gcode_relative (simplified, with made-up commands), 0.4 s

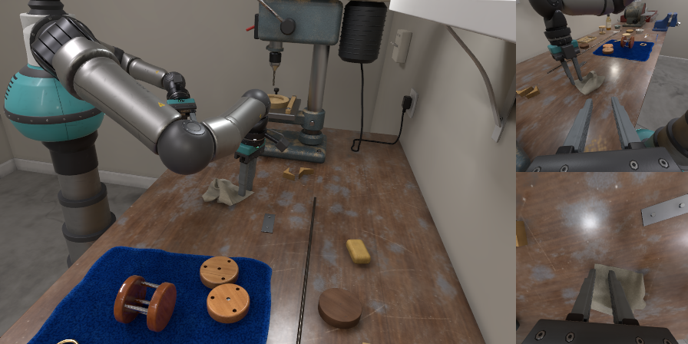R 353 -259 14, -4 8 -100, -89 -45 0, 23. L 288 -60 96, -17 -86 -47, -98 19 1, 35. Camera -61 -915 466, 50 73 -46, 84 -55 4

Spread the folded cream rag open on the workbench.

T1 G91 G1 X-0.1 Y0.0 Z5.0 A-0.2 B-0.2 C0.0 S18.1
